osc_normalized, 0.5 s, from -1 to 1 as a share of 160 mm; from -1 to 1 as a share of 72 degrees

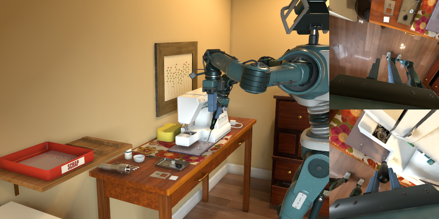R 522 -143 949, 30 -3 -95, 68 -69 23, 25. L 359 328 1095, 1 0 -100, 1 -100 0, 24. Base. Camera -138 1598 1382, 48 -85 -21, -87 -49 -2

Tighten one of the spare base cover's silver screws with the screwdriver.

[0.008, -0.004, -0.029, 0.000, 0.000, 0.000, 1.00, 0.000, 0.000, 0.000, 0.000, 0.000, 0.000, 0.55, 0.000, 0.000, 0.000]
